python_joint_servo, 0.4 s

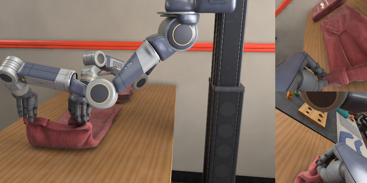R joints -14 41 -43 82 39 -76 -17, 404 178 925, 0 0 -100, 21 98 0, 0, tips 15 47 121, 19 59 126, 4 56 125, -13 51 122, -28 53 109. L joints 18 57 -24 47 56 -91 -74, 612 178 925, 0 1 -100, -22 97 1, 2, tips 14 -33 125, 21 -50 125, 5 -51 126, -13 -47 122, -28 -49 109. Torso joints 625. Base. Camera 98 1095 1309, 12 -95 -28, -99 -12 0
right.servo_j([-0.244, 0.712, -0.745, 1.423, 0.683, -1.324, -0.296])
right.gripper.move(0.000)
right.move_thumb(0.015, 0.047, 0.121)
right.move_index(0.019, 0.059, 0.126)
right.move_middle(0.004, 0.056, 0.125)
right.move_ring(-0.013, 0.051, 0.122)
right.move_little(-0.028, 0.053, 0.109)
left.servo_j([0.316, 0.987, -0.415, 0.812, 0.969, -1.587, -1.299])
left.gripper.move(0.002)
left.move_thumb(0.014, -0.033, 0.125)
left.move_index(0.021, -0.050, 0.125)
left.move_middle(0.005, -0.051, 0.126)
left.move_ring(-0.013, -0.047, 0.122)
left.move_little(-0.028, -0.049, 0.109)
torso.move(0.625)
base.move(0.000, 0.000, 0.000)

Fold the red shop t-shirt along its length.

right.servo_j([-0.139, 0.718, -0.710, 1.600, 0.727, -1.503, -0.290])
right.move_thumb(0.019, 0.072, 0.107)
right.move_index(0.020, 0.038, 0.117)
right.move_middle(0.005, 0.047, 0.120)
right.move_ring(-0.013, 0.052, 0.122)
left.servo_j([0.240, 1.025, -0.408, 0.908, 0.962, -1.625, -1.129])
left.gripper.move(0.000)
left.move_thumb(0.020, -0.073, 0.105)
left.move_index(0.019, -0.028, 0.114)
left.move_middle(0.005, -0.040, 0.120)
